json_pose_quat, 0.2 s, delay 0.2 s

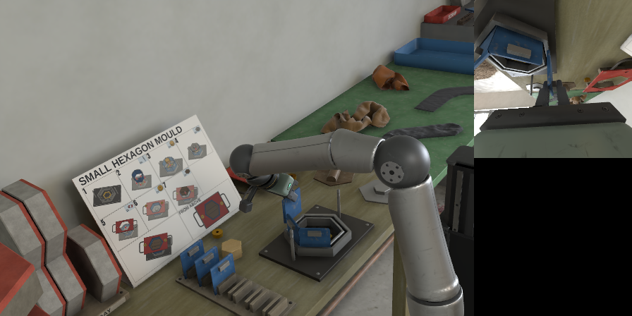R -83 -449 914, -65 1 -76, 0 -100 -1, 14. Base. Camera 844 287 1660, -63 -62 -46, -65 75 -11
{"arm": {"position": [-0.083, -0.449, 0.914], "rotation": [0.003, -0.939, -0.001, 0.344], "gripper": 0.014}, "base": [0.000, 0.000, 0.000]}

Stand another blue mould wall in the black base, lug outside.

{"arm": {"position": [-0.083, -0.448, 0.910], "rotation": [0.003, -0.939, -0.002, 0.343], "gripper": 0.000}}
